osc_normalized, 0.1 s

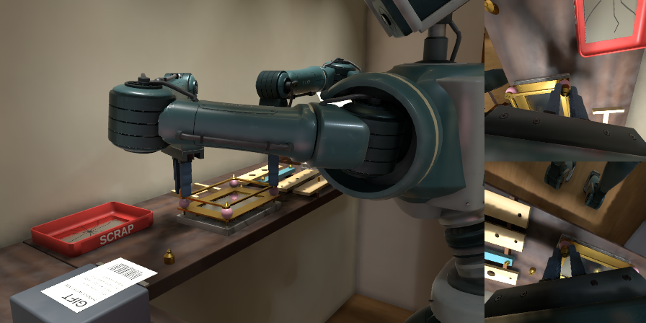R 352 16 922, 0 0 -100, -61 79 0, 17. L 460 193 923, 1 0 -100, 94 -33 1, 17. Base. Camera -194 821 1191, 60 -76 -23, -79 -62 -2

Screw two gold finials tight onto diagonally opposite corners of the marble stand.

[-0.001, 0.002, 0.003, -0.003, 0.004, -0.333, 0.84, -0.003, 0.000, 0.000, 0.007, 0.008, -0.334, 0.83, 0.000, 0.000, 0.000]
